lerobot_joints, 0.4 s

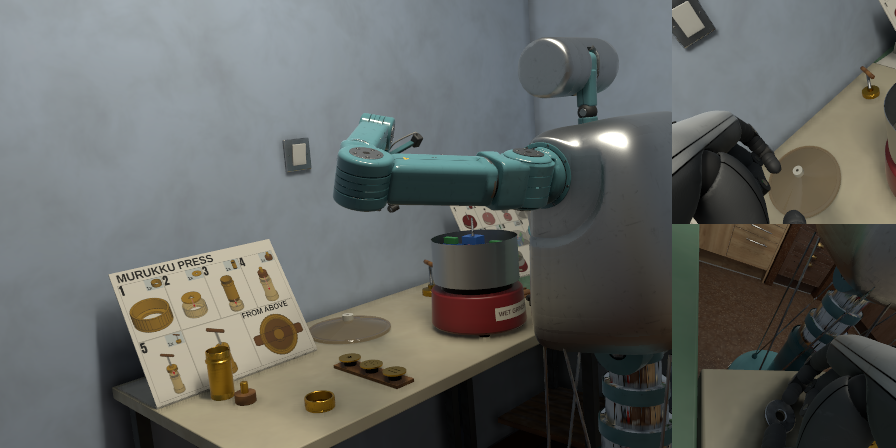R joints 77 61 -104 95 109 -80 -109, 312 -337 -4, -13 -16 -98, -77 64 0, 12, tips 18 27 106, 18 64 108, 6 44 69. L joints 114 71 -85 125 91 -66 48, 450 217 326, -7 -25 -97, -97 25 0, 25, tips 16 -19 106, 16 -75 108, 6 -43 74. Torso joints 284. Base. Camera -634 1283 528, 76 -64 -14, -65 -75 -10
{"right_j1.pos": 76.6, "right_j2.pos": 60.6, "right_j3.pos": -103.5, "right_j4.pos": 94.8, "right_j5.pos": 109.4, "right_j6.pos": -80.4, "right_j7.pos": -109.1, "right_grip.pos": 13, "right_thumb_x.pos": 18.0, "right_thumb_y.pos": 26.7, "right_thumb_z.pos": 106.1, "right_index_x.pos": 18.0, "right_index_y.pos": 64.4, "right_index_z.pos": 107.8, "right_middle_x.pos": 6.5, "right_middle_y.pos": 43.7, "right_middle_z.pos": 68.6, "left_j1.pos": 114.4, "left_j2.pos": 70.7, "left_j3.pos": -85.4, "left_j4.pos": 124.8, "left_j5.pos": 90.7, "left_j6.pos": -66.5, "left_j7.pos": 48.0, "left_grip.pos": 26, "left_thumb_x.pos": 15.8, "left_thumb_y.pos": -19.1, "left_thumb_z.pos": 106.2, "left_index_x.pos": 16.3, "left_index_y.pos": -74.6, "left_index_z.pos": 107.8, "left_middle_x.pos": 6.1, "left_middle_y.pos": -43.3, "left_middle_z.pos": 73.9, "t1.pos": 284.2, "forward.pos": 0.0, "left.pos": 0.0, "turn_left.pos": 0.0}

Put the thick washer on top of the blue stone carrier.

{"right_j1.pos": 76.6, "right_j2.pos": 60.8, "right_j3.pos": -103.6, "right_j4.pos": 95.0, "right_j5.pos": 109.4, "right_j6.pos": -80.5, "right_j7.pos": -109.1, "right_grip.pos": 9, "right_thumb_x.pos": 17.3, "right_thumb_y.pos": 28.4, "right_thumb_z.pos": 105.1, "right_index_x.pos": 18.6, "right_index_y.pos": 60.4, "right_index_z.pos": 105.9, "right_middle_x.pos": 6.5, "right_middle_y.pos": 43.7, "right_middle_z.pos": 65.6, "left_j1.pos": 114.4, "left_j2.pos": 70.6, "left_j3.pos": -85.3, "left_j4.pos": 124.8, "left_j5.pos": 90.7, "left_j6.pos": -66.5, "left_j7.pos": 48.1, "left_grip.pos": 26, "left_thumb_x.pos": 15.8, "left_thumb_y.pos": -19.2, "left_thumb_z.pos": 106.2, "left_index_x.pos": 16.2, "left_index_y.pos": -74.6, "left_index_z.pos": 107.8, "left_middle_x.pos": 6.1, "left_middle_y.pos": -43.4, "left_middle_z.pos": 74.0, "t1.pos": 284.1, "forward.pos": 0.0, "left.pos": 0.1, "turn_left.pos": 0.0}
